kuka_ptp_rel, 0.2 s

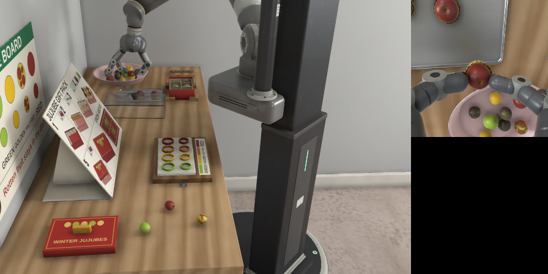R joints 34 56 54 92 -66 61 -25, 684 48 91, 9 9 -99, 72 68 13, 24, tips 0 -26 158, 30 94 177, 0 22 160, -30 95 176. Torso joints 760. Base. Camera -710 1179 738, 57 -67 -47, -75 -66 2

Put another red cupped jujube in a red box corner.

PTP_REL {A1 0.82, A2 -0.94, A3 0.00, A4 1.10, A5 0.36, A6 -0.20, A7 1.27}
GRIP(9.6)
